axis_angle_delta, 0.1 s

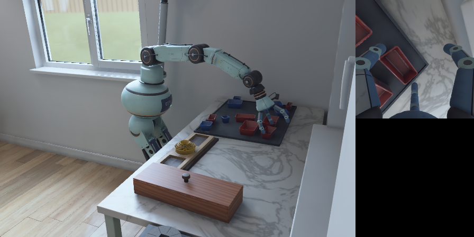R 775 -221 77, 48 -6 -87, 31 -92 24, 127, tips 0 -72 147, 62 36 147, -62 36 147. Base. Camera 994 -1750 700, -41 84 -36, 90 43 -4

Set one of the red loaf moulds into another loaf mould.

position: 0.0 0.0 -1.3; rotation: -0.98 -0.21 0.06 0.2; gripper: 12.8; thumb: 0.0 0.0 0.0; index: 0.1 0.0 0.1; middle: 0.0 0.0 0.0
base: 0.0 0.0 0.0
